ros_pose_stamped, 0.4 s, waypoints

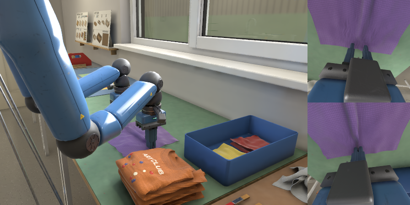R 453 -37 794, 0 0 -100, 100 0 0, 2. L 453 184 809, 0 -1 -100, -100 0 0, 28. Base. Camera 43 -698 1209, 51 80 -32, 84 -54 0
right_pose: {position: {x: 0.4529, y: -0.0372, z: 0.7936}, orientation: {x: 0.707, y: 0.708, z: -0.002, w: 0.000}}
right_gripper: {position: 0.0024}
left_pose: {position: {x: 0.4531, y: 0.1841, z: 0.8086}, orientation: {x: 0.706, y: -0.708, z: 0.003, w: 0.001}}
left_gripper: {position: 0.0275}
base: {forward: 0.0000, left: 0.0000, turn_left: 0.000}

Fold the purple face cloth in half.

right_pose: {position: {x: 0.4526, y: -0.0377, z: 0.7918}, orientation: {x: 0.706, y: 0.708, z: -0.001, w: 0.001}}
right_gripper: {position: 0.0009}
left_pose: {position: {x: 0.4531, y: 0.1841, z: 0.8026}, orientation: {x: 0.706, y: -0.708, z: 0.002, w: 0.000}}
left_gripper: {position: 0.0315}
base: {forward: 0.0001, left: 0.0006, turn_left: 0.000}
